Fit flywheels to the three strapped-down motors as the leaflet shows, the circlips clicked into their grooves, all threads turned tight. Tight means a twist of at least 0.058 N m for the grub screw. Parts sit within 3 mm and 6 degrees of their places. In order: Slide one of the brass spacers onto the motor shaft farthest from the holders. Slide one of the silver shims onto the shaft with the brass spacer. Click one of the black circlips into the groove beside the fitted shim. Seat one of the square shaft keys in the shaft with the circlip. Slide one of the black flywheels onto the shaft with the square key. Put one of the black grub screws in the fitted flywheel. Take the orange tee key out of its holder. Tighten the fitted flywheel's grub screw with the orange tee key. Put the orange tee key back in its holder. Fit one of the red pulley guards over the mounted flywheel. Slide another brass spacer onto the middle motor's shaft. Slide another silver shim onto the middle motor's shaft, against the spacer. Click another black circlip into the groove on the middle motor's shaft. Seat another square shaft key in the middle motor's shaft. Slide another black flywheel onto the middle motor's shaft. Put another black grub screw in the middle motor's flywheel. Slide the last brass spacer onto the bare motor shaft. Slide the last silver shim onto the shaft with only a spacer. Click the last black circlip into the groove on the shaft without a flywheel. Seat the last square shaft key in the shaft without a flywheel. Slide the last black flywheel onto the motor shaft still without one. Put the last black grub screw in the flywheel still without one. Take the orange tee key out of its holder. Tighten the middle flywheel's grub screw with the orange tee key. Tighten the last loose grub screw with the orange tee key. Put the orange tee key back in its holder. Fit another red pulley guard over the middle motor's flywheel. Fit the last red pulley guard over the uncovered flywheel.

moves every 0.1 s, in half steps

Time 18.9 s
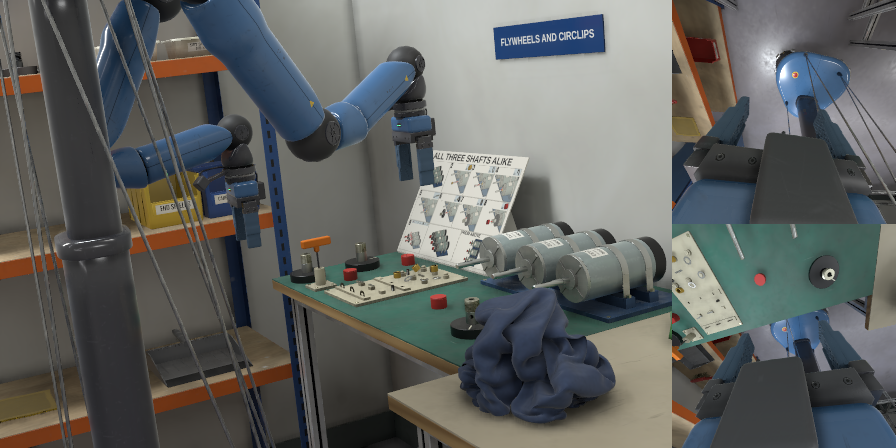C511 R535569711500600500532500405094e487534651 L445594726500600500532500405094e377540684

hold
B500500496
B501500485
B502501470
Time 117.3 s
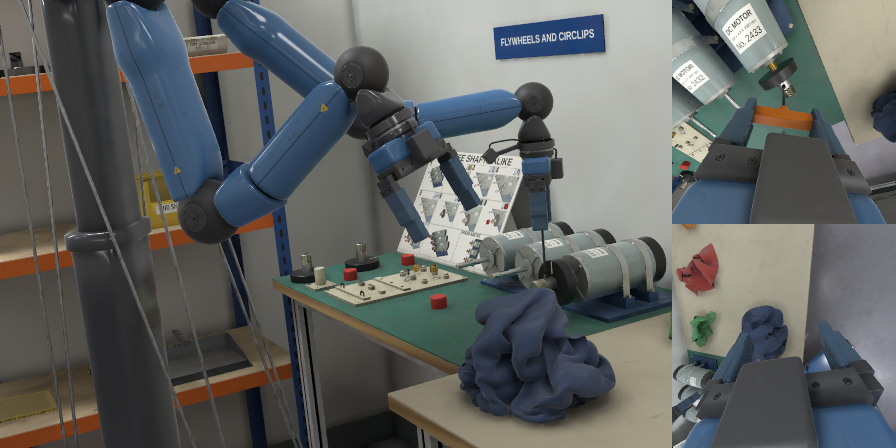C511 R532562556541590483423524440094e447554590 L590592681500600500481500402075e511531694

L500500502500388500500
L500498500500388500500
L498498500498386500500
L498498500498388500500
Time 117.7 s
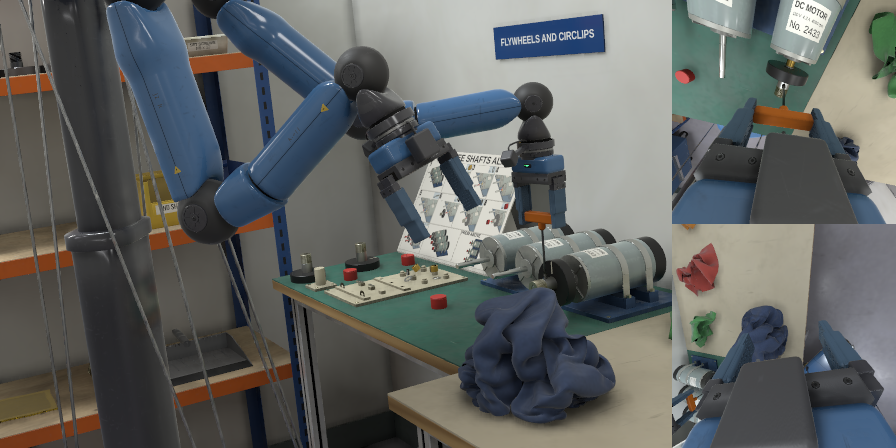C511 R532562556541590483423524440094e447554590 L590592681500600500563500422075e511531694

L500500502500388500500
L500500500500386500500
L498498500500388500500
L498498500500388500500
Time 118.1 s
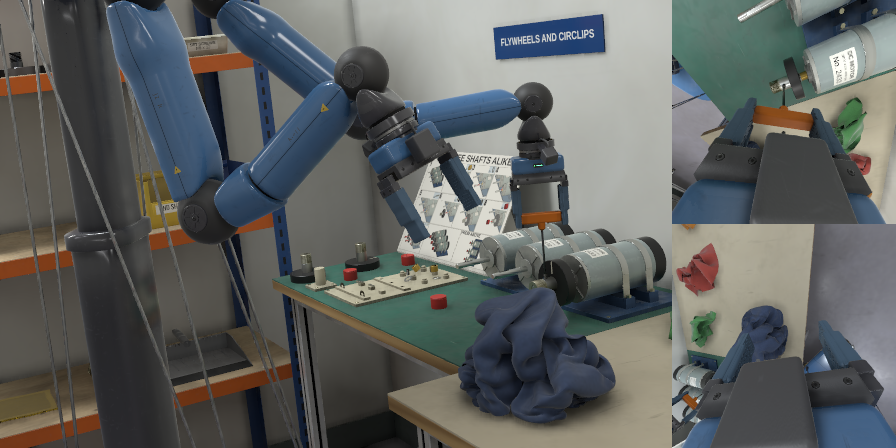C511 R532562556541590483423524440094e447554590 L590592681500600500600500498075e510531694

L500500500500388500500
L500500500500388500500
L498500500500394500500
L498504500500436500500
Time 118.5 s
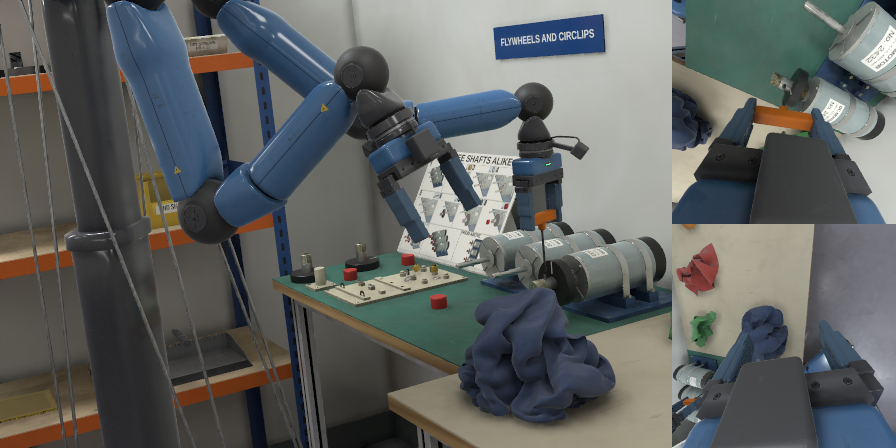C511 R532562556541590483423524440094e447554590 L589593681500600500571500570075e511531694

L500508500500478500500
L500506500
hold
hold
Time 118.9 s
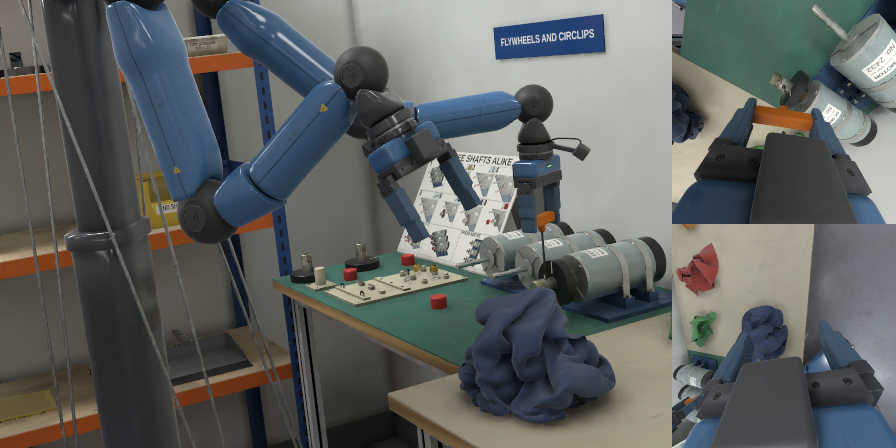C511 R532562556541590483423524440094e447554590 L589593681500600501568500573075e511531694

L500496500
L500492500
L500492500
L500498500
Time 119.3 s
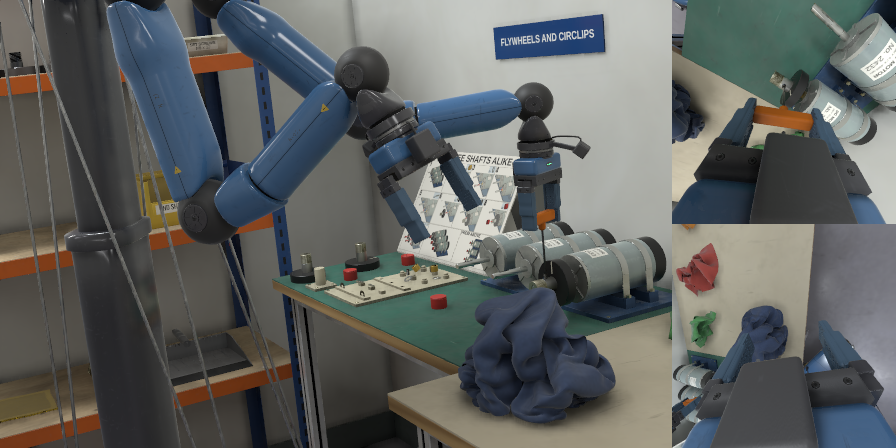C511 R532562556541590483423524440094e447554590 L590592681500600500568500573075e511531694

L500504500
L498510500
hold
hold
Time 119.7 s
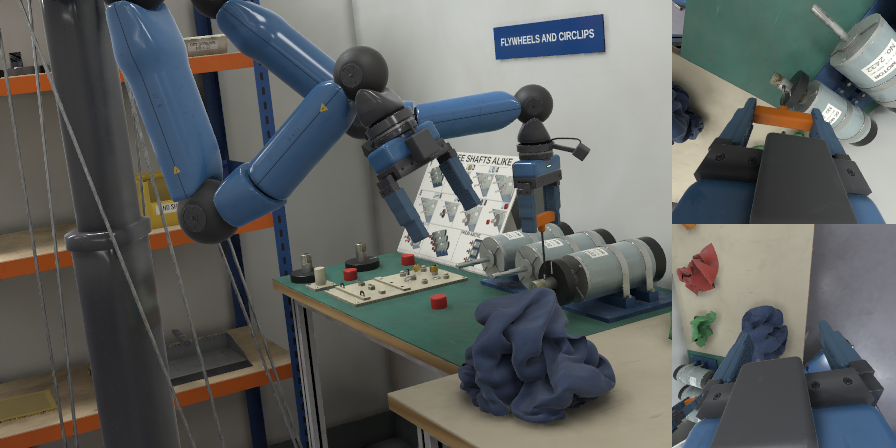C511 R532561556541590483423524440094e447554590 L589593681500600501568500573075e511531694

L500504498
hold
hold
L500498500
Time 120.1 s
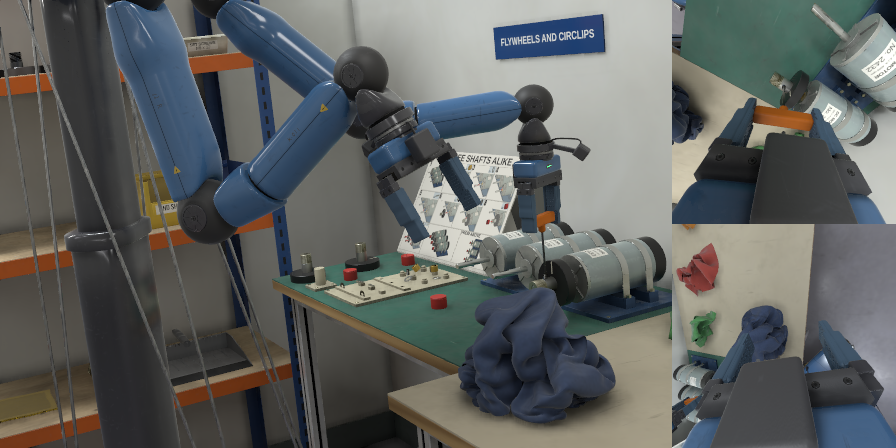C511 R532562556541590483423524440094e447554590 L589593681500600501568499573075e511531694

L500492498
hold
L500496498
L500504500
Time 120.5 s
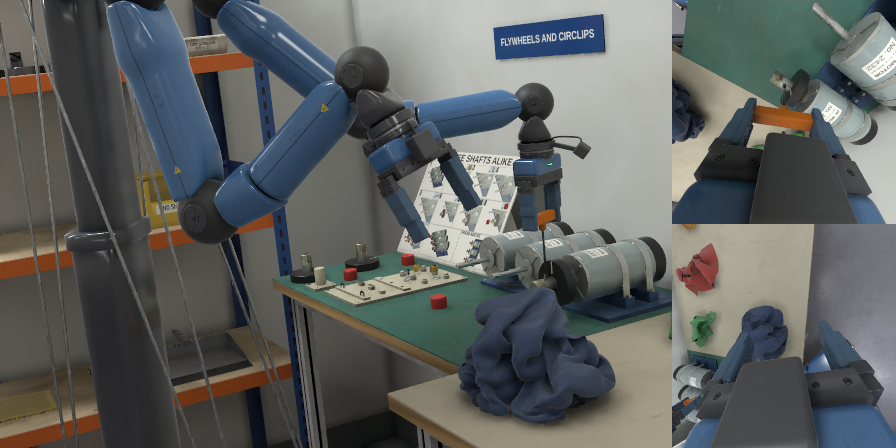C511 R532562556541590483423524440094e447554590 L590593681500600500568500573075e511531694

L500510500
hold
hold
hold
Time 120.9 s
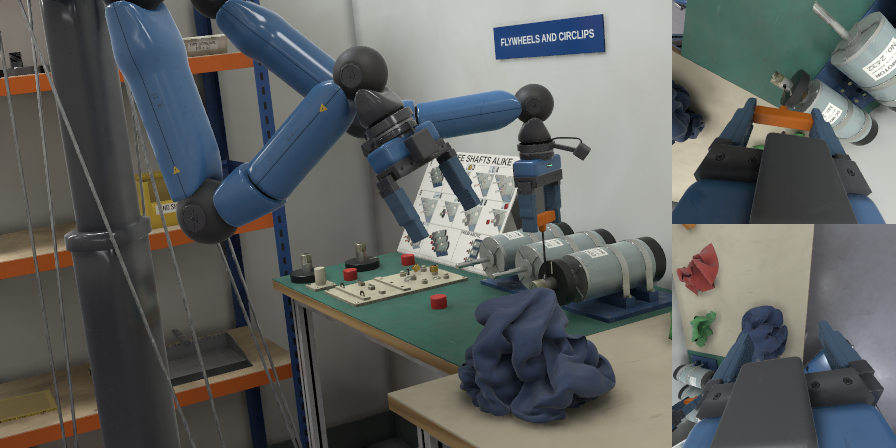C511 R532561556541590483423524440094e447554590 L590593681500600500568500573075e511530693

L500500500
L500496500
L500496502
L498498502
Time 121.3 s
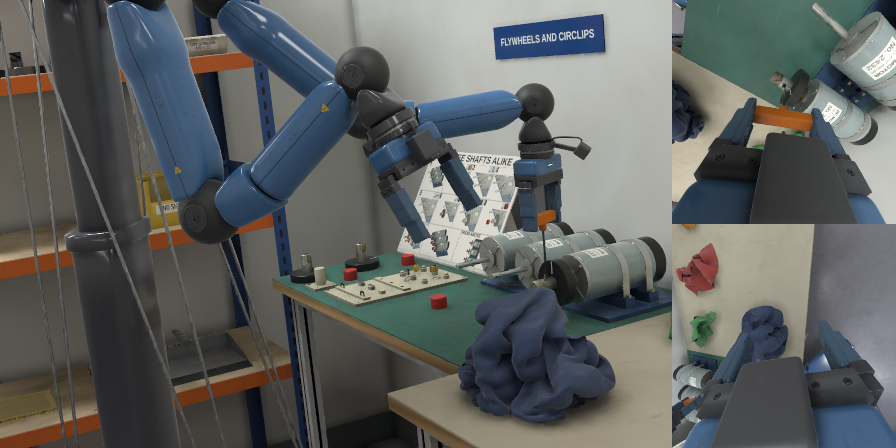C511 R532562556541590483423524440094e447554590 L590593681500600500568500573075e511531694

L496504502
L498508500500508500500
L500508502500548500500
L500510502500594500500
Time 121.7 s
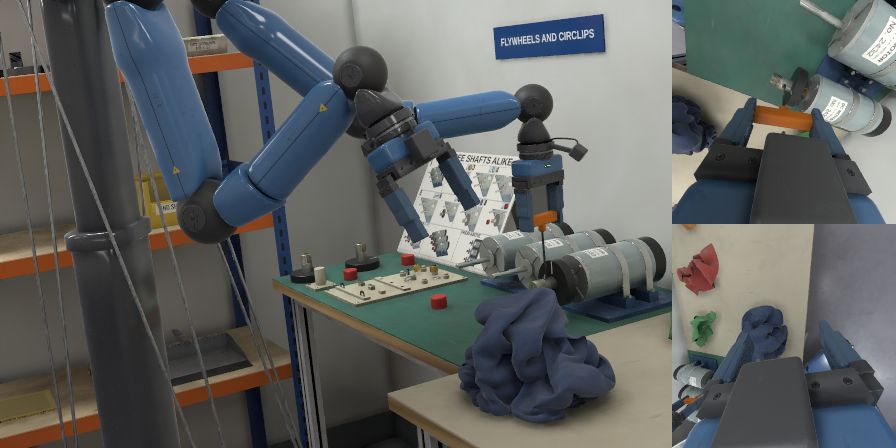C511 R532561556541590483423524440094e447554590 L590593681500600500585500553075e511530694

L500510502500612500500
L500510502500616500500
L500510502500618500500
L502510502502616500500
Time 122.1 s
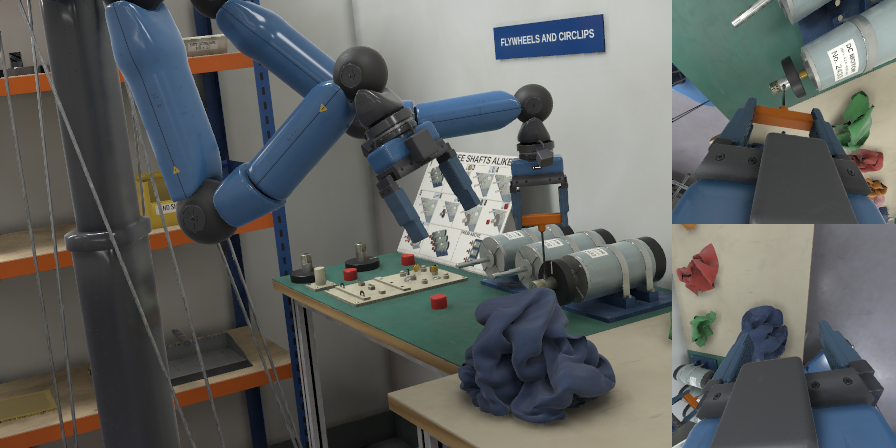C511 R532561556541590483423524440094e447554590 L590593681500600500594500467075e511531694

L502510500502616500500
L500510500500616500500
L500510500500618498500
L500510500500618498500
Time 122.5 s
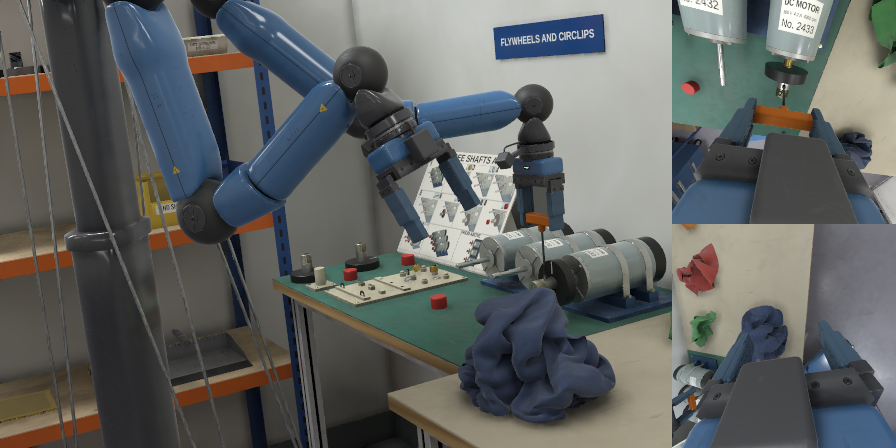C511 R532562556541590484423524440094e447554590 L590594681501600500534500406075e511530694

L500510500500616500500
L500502500500616500500
L498500500500616500500
L498500500500616500500
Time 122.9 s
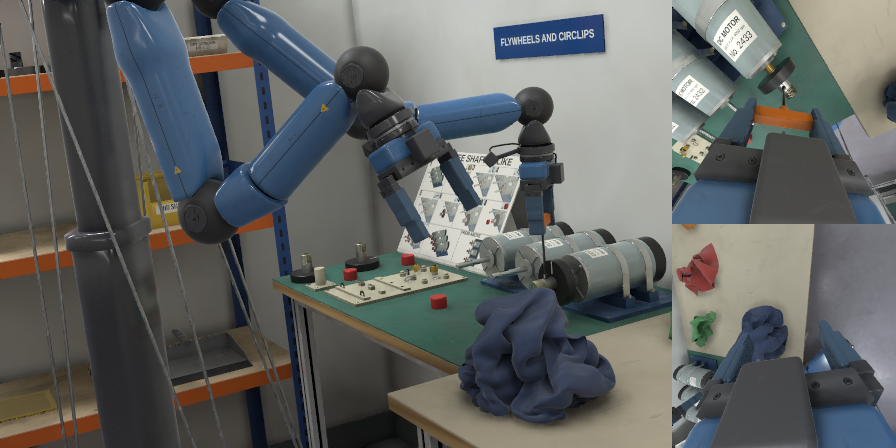C511 R532562556541590483423524440094e447554590 L590594681500600499447499415075e511531694

L498500500502614500500
L498500500502614500500
L498500500500616500500
L498500500500616500500
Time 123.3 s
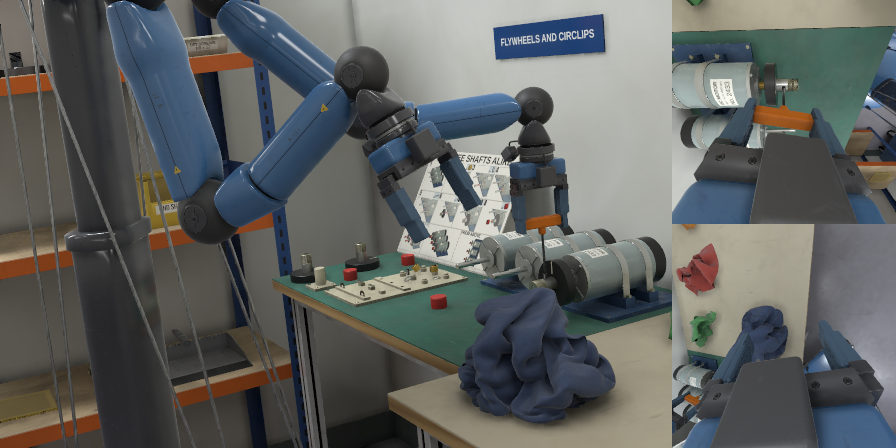C511 R532562556541590483423524440094e447554590 L589594681500600499401500488075e511531694

L498500500500614500500
L500500502500614500500
L500500502500614500500
L500500502500616500500
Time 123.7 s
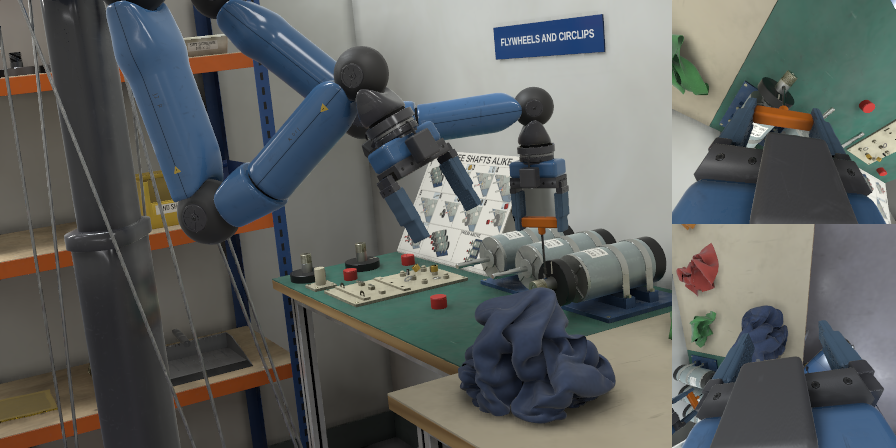C511 R532562556541590483423524440094e447554590 L589594681499600499428500569075e511530694

L500500500500616498500
L500500500500606498500
L500496500500558500500
L500492500500508500500
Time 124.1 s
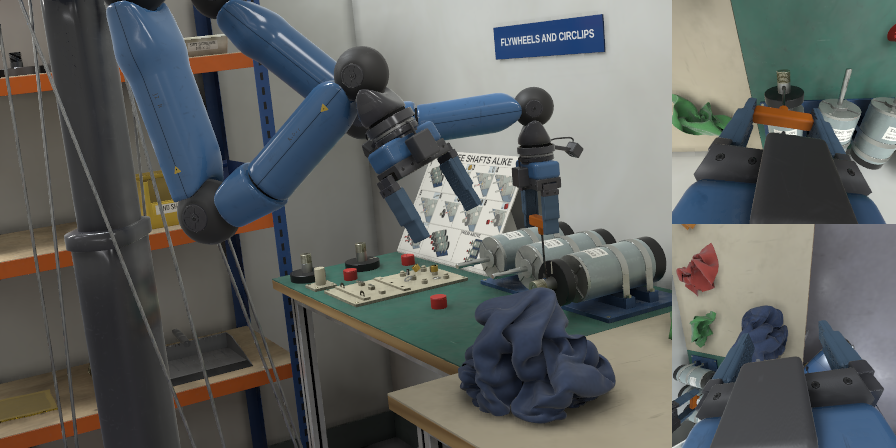C511 R532562556541590483423524440094e447554590 L589594681499600500478500598075e511531694

L500488500500488500500
L500488500500478500500
L500490500500444498500
L498496500500406498500
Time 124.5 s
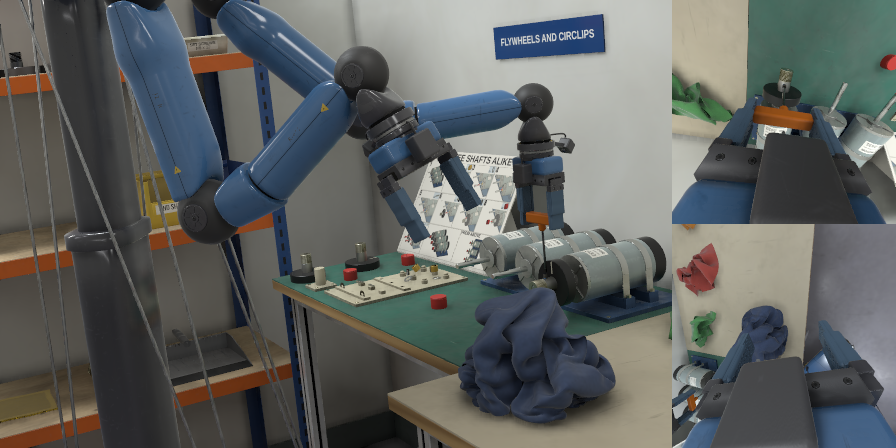C511 R532561556541590483423524440094e447554590 L589593681500600500447500585075e511531694

L498500500500390500500
L500500498500388502500
L500500498500388502500
L500500500500388500500
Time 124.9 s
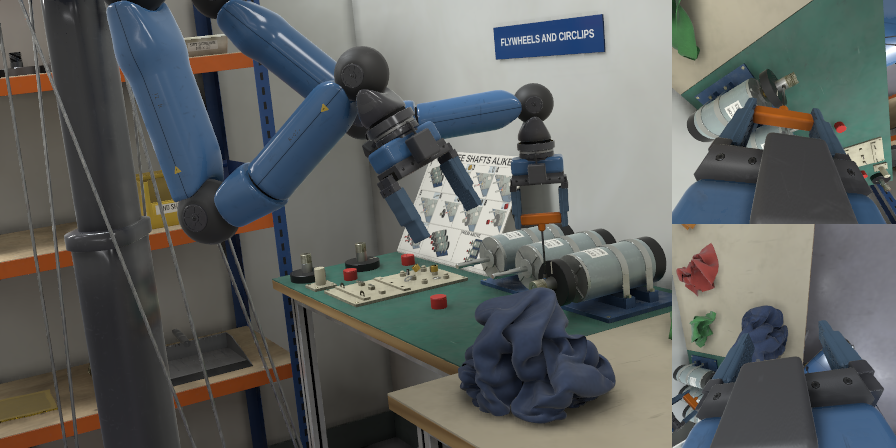C511 R532562556541590483423524440094e447554590 L590593681500600500401500514075e511531694

L500500500500388500500
L500498500500388500500
L500498500500388500500
L500500500500388500500
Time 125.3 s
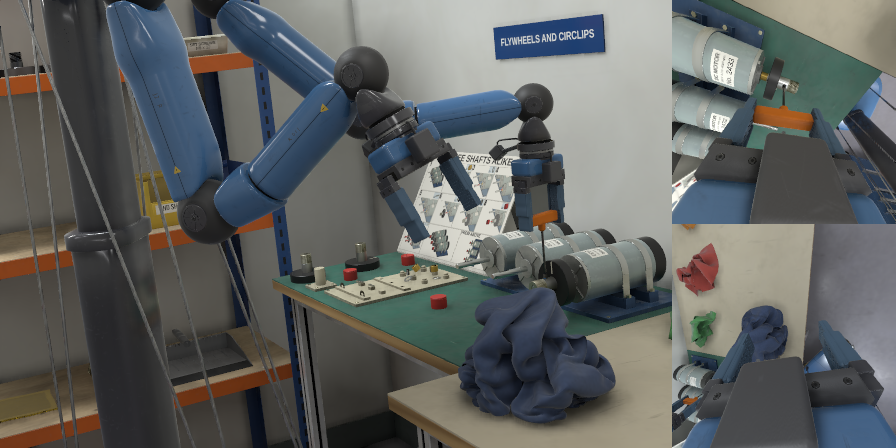C511 R532562556541590483423524440094e447554590 L590593681500600500425500434075e511531694

L500500500498388500500
L500498500498386500500
L500498502500386500500
L500500502500388500500
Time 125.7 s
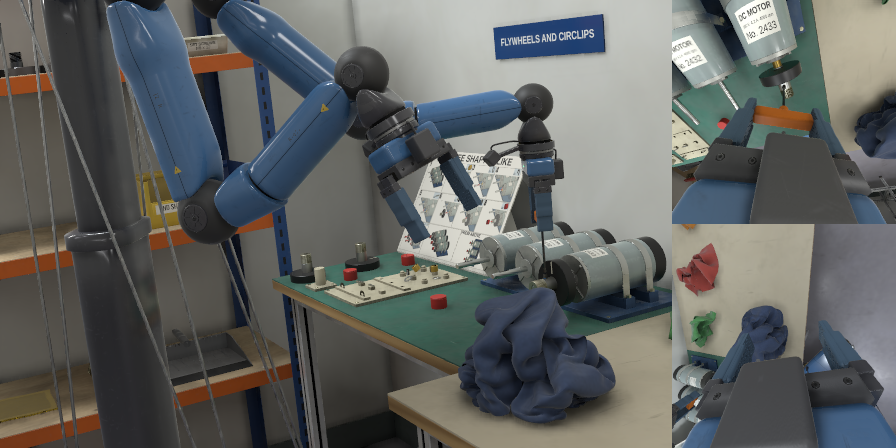C511 R532562556541590483423524440094e447554590 L590593681500600500503500400075e511531694

L500500500500388500500
L500498500500388500500
L500498500500388500500
L500500502498396500500
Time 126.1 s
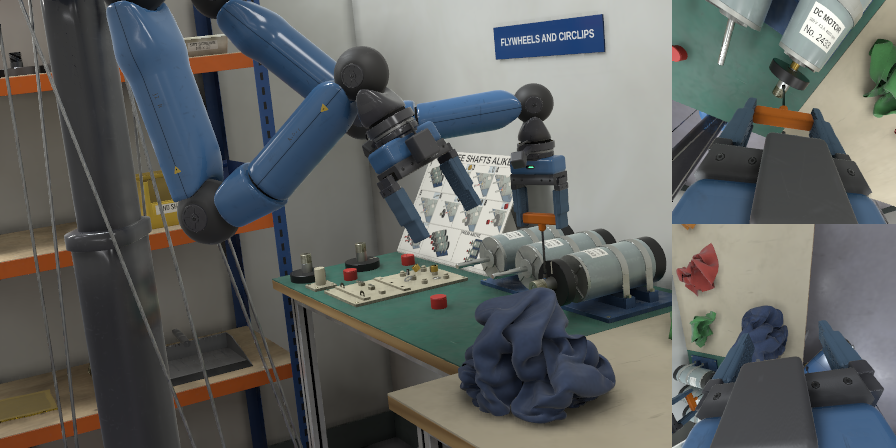C511 R532562556541590483423524440094e447554590 L590593681500600500577500437075e511531694

L500500502500436500500
L498498500500478500500
L498498498500496500500
hold
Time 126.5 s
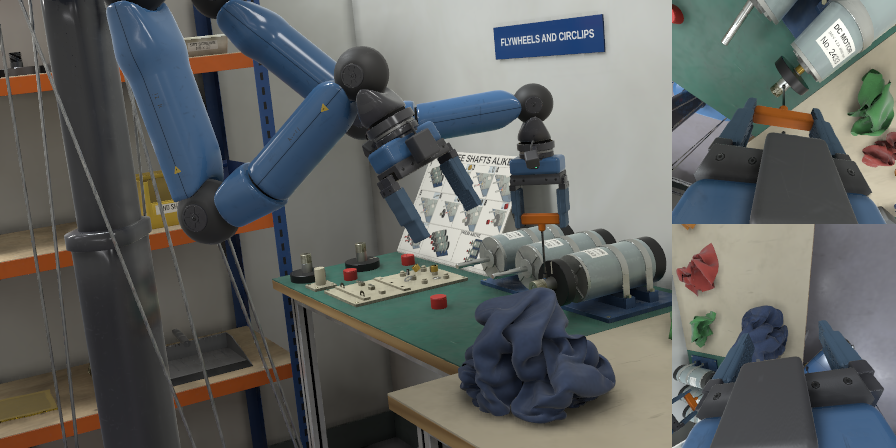C511 R532562556541590483423524440094e447554590 L590593681500600500588500453075e511531694

hold
L500498502500452500500
L500498502500402500500
L500500500500388500500
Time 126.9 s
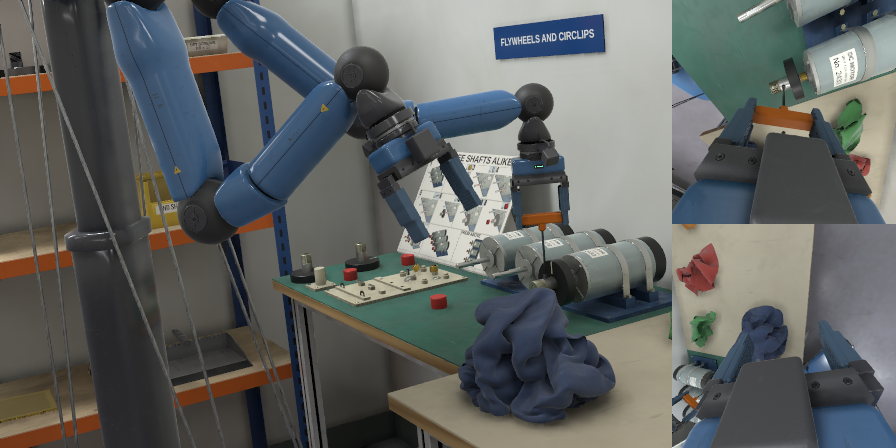C511 R532562556541590483423524440094e447554590 L590593682500600500600500499075e511531694

L498500500500388500500
L498498500500388500500
L498500500500396500500
L498504500500436500500
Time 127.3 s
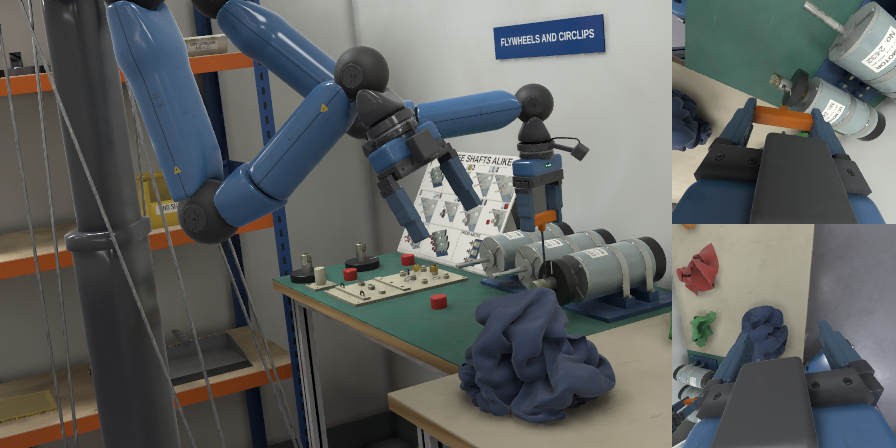C511 R532562556541590483423524440094e447554590 L590593681500600500571500570075e511531694

L500508500
L500506500
L500502500500500500500
hold
hold
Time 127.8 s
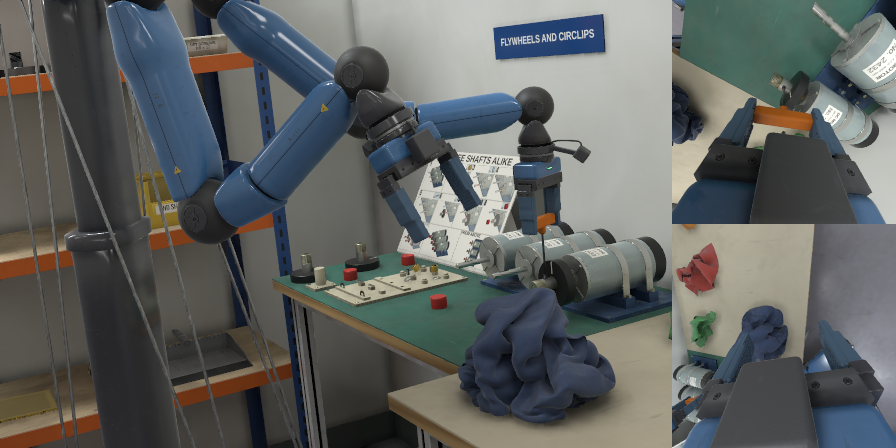C511 R532562556541590483423524440094e447554590 L590594681500600500568500573075e511530694

L500500500500550498500
L500502500500598498500
L500502500500614500500
L502502500500616500500
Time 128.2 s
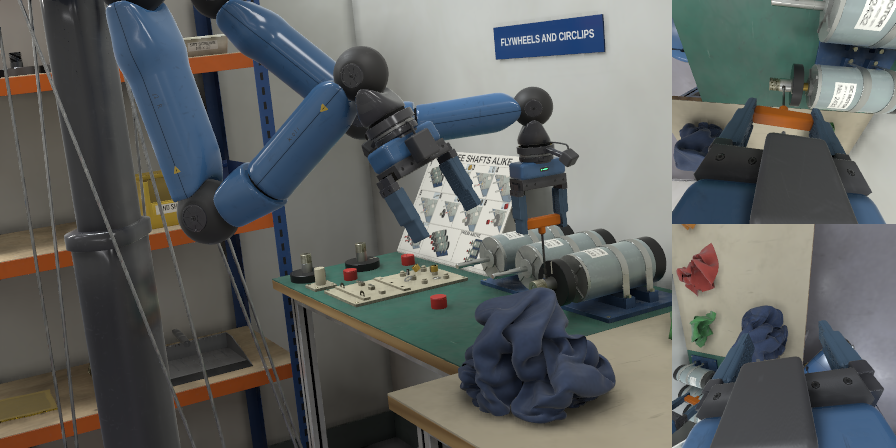C511 R532561556541590483423524440094e447554590 L590594681500600500598500522075e511531694

L502502500500616500500
L500502500500614500500
L500502500500614500500
L500502500500616500500
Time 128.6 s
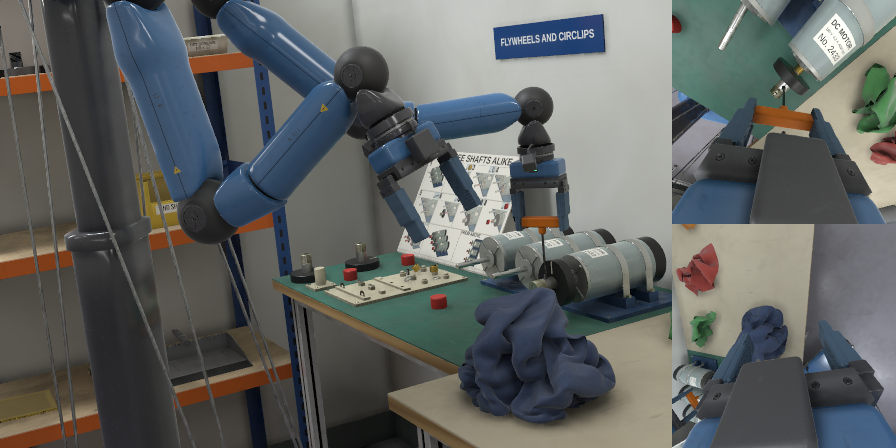C511 R532562556541590483423524440094e447554590 L590594681500600500578500438075e511531694

L500502500500616500500
L500502498500616500500
L500502498500614500500
L500502500500616500500
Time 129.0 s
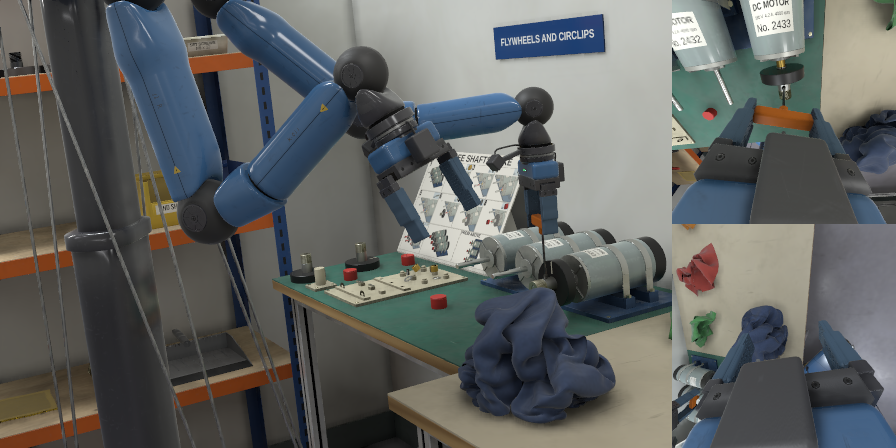C511 R532562556541590483423524440094e447554590 L590594681500600500501500400075e511530694

L498502500500616500500
L498502500500616500500
L498502500500614500500
L498502500500614500500
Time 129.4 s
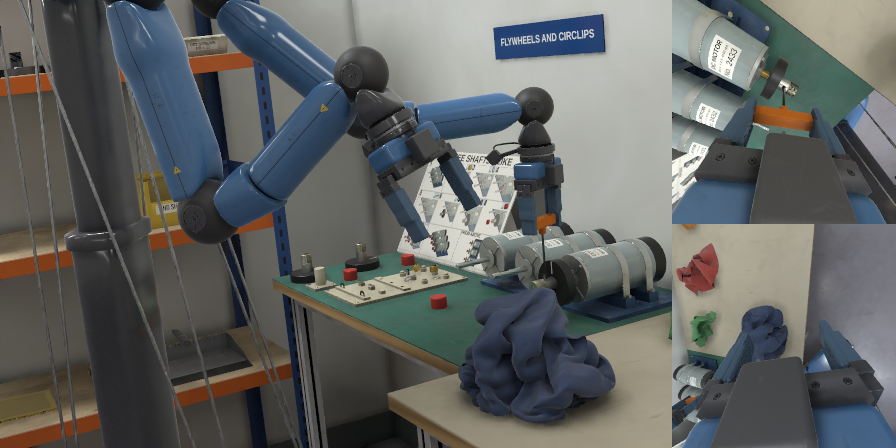C511 R532562556541590483423524440094e447554590 L590595681500600499422500437075e511530694

L498502500500616500500
L498502500500616500500
L498502500500616500500
L498502500500616498500
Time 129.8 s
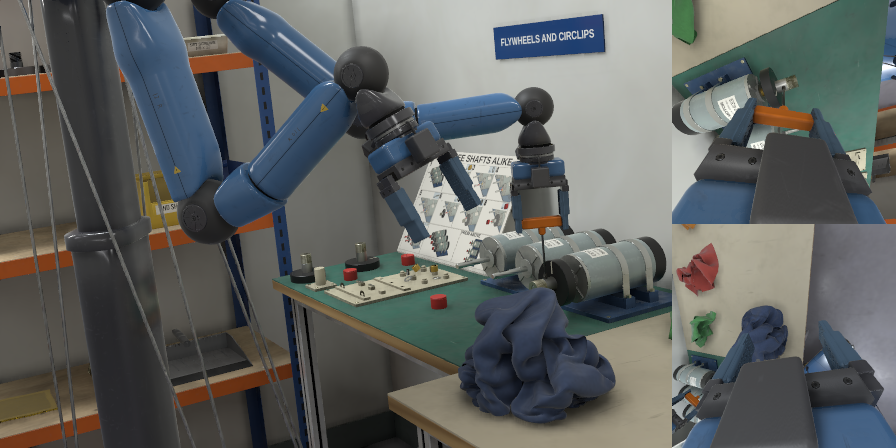C511 R532562556541590483423524440094e447554590 L589595681500600499402500521075e511530694

L498502500500616498500
L500502502500614500500
L500502502500614500500
L500500500500606500500
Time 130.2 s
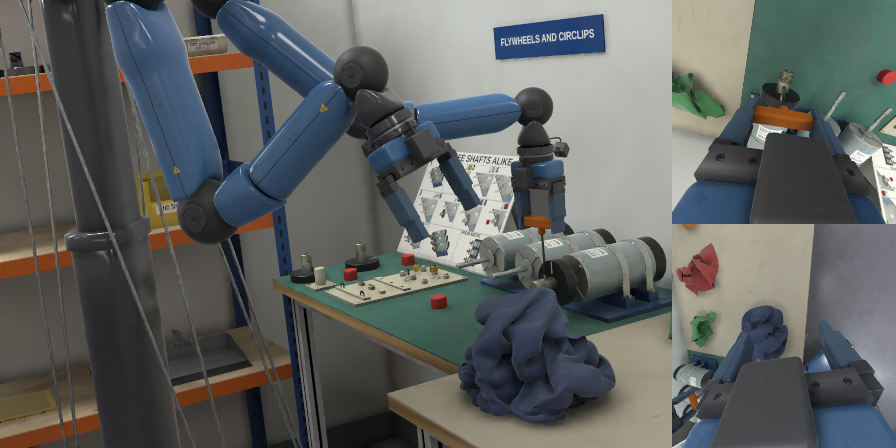C511 R532562556541590483423524440094e447554590 L589595681500600500455500589075e511531694

L500498500500558500500
L500494500500508500500
L500490500500488500500
L500488500500478500500
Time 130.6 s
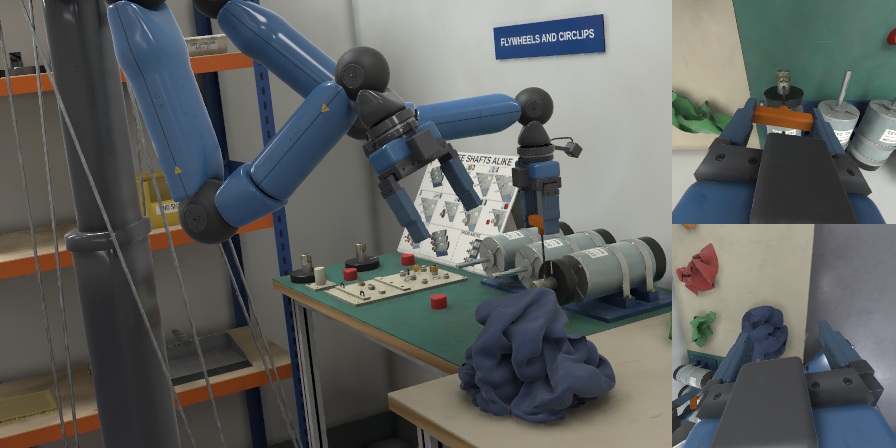C511 R532562556540590483423524440094e447554590 L589594681499600500475500597075e510531694

L500488498500442500500
L498496498500406500500
L500500500500392500500
L500500500500388500500
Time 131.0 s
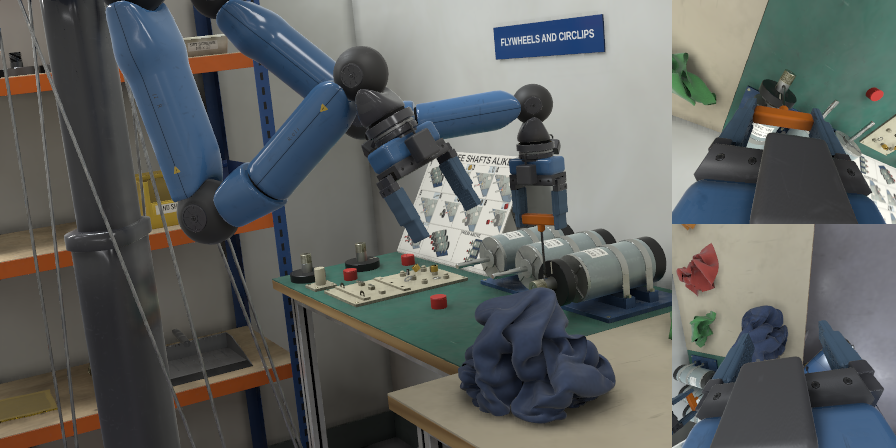C511 R532561556541590483423524440094e447554590 L589593681500600500423500564075e511531694

L500500500500388500500
L500500500500388500500
L500498500500388500500
L500498500500388502500
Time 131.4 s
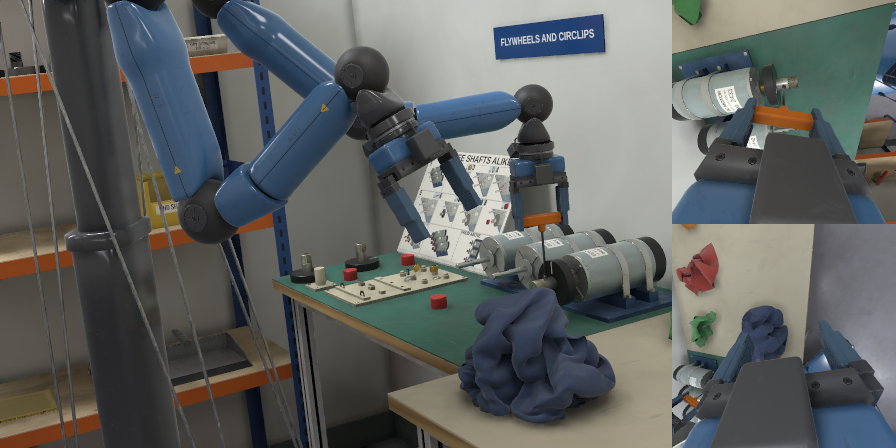C511 R532562556541590483423524440094e447554590 L589593681500600500402500482075e510531694

L500498498500388502500
L502500500500386500500
L500500500500386500500
L500500502500388500500
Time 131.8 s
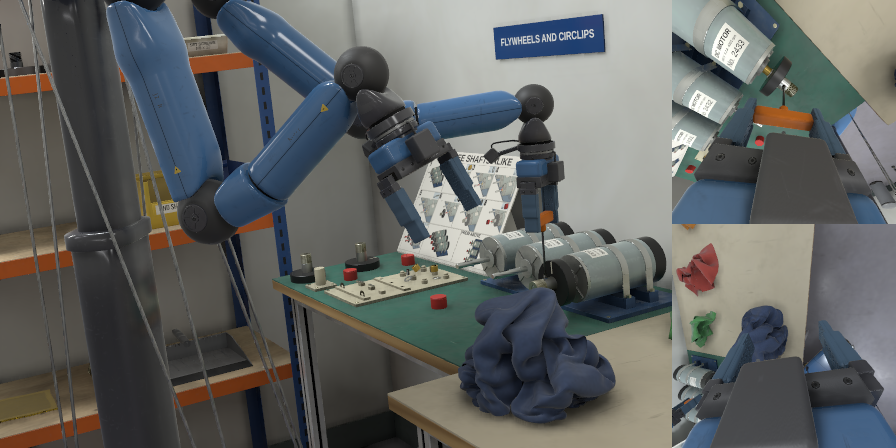C511 R532562556541590483423524440094e447554590 L590593681500600500451500413075e511531694

L500498502500388500500
L500498500500388500500
L500498500500388500500
L500500500500386500500
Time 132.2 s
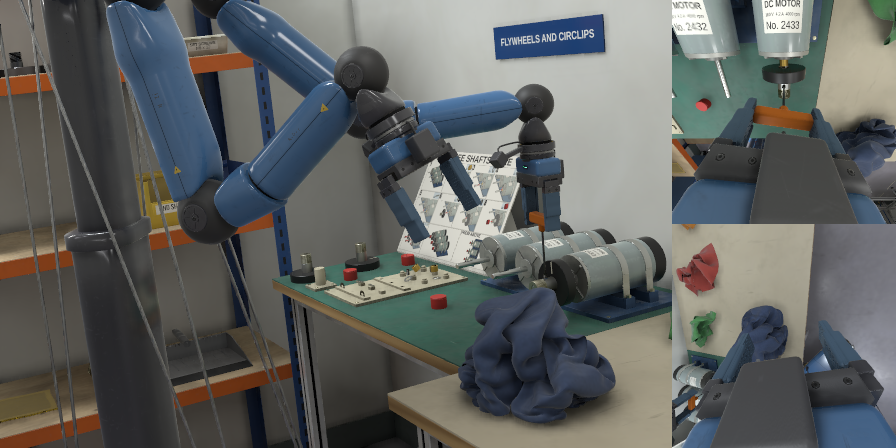C511 R532562556541590483423524440094e447554590 L590593681500600500534500406075e511530694

L500500502500386500500
L500498502500388500500
L498498502500388500500
L498500500500388498500
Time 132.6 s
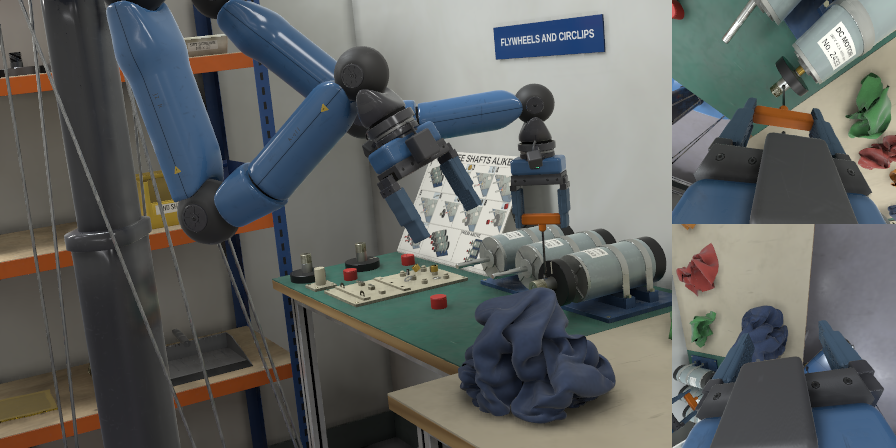C511 R532562556541590483423524440094e447554590 L590593681500600500594500466075e511530694

L498500500500386500500
L498498500500388500500
L500498500500388500500
L498500500500394500500
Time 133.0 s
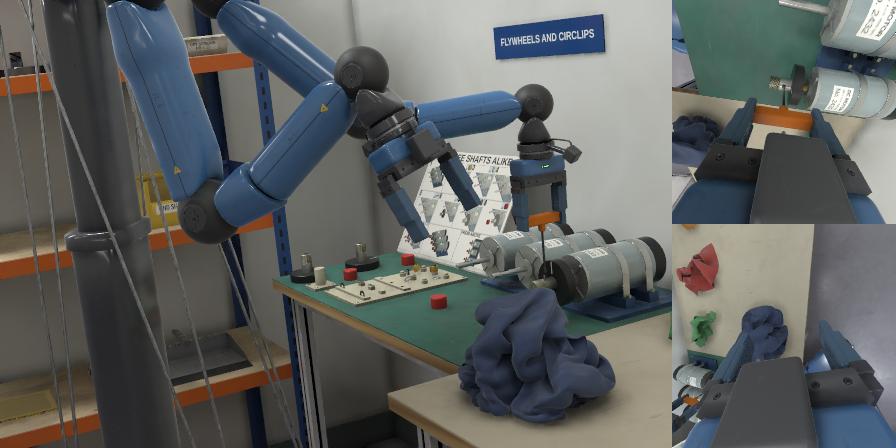C511 R532562556541590483423524440094e447554590 L590593681500600500587500550075e511531694

L498504500500436500500
L498510500500480500500
L500506500
hold
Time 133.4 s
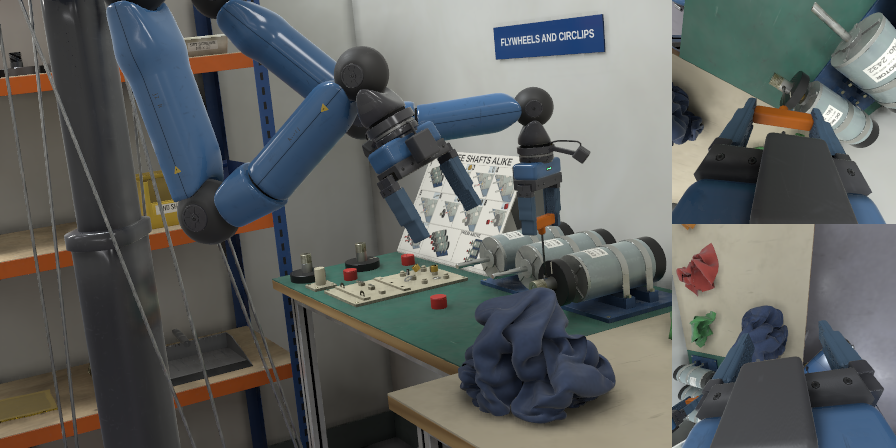C511 R532562556541590483423524440094e447554590 L589595682500600500569500573075e511531694

L500498500500500500500
hold
hold
L500500500500548500500
L500502500500598500500
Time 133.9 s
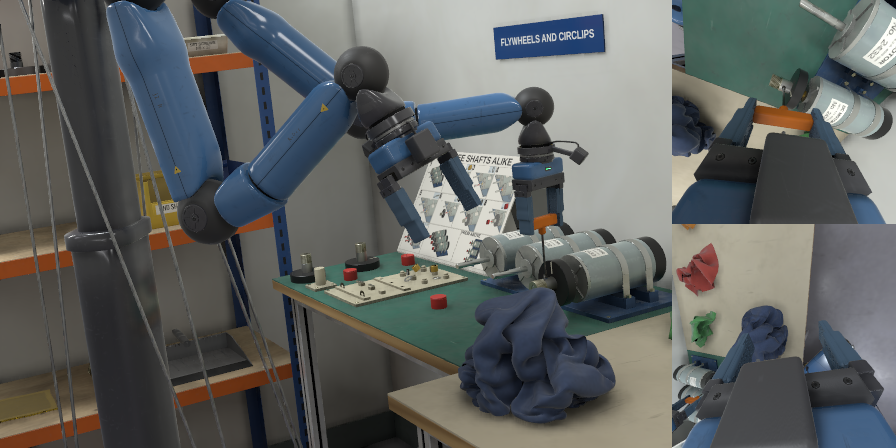C511 R532562556541590483423524440094e447554590 L590594682500600500585500553075e511530694

L500502500500614498500
L500502500500614500500
L502502500500616500500
L502502500500616500500
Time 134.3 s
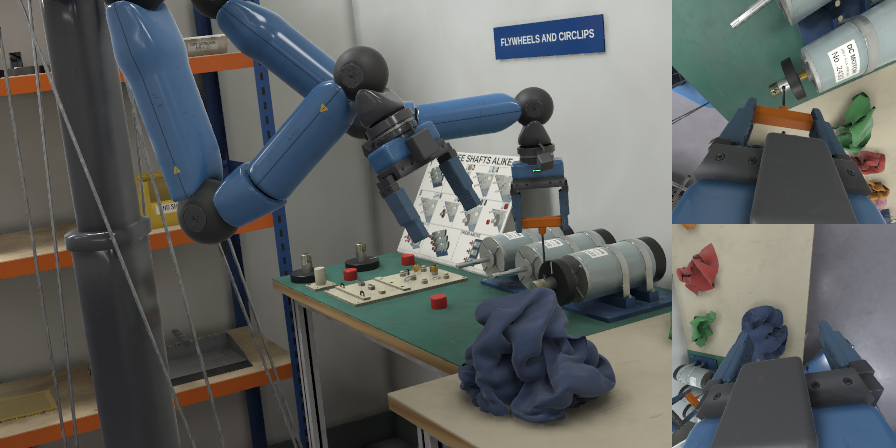C511 R532562556541590483423524440094e447554590 L590595681500600500594500467075e511530694

L500502500500614500500
L500502500500616500500
L500502498500616500500
L500502498500616500500
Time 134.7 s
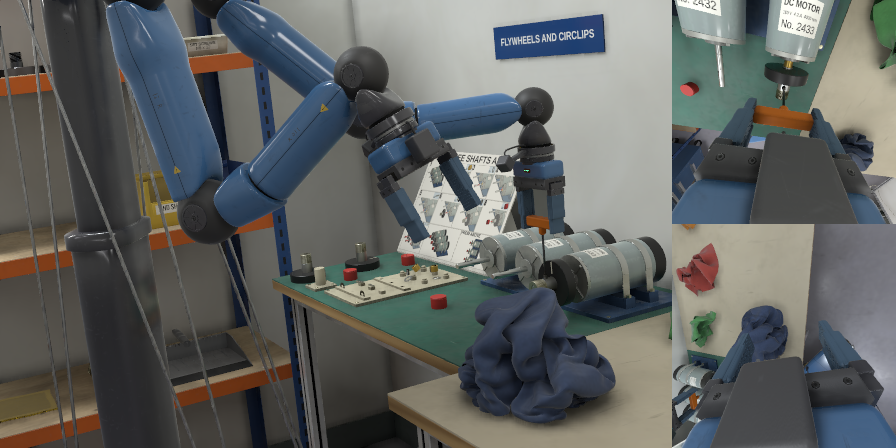C511 R532562556541590483423524440094e447554590 L590595681500600500534500406075e511530694

L500502500500616500500
L500502500500616500500
L498502500500614500500
L498502500500614500500
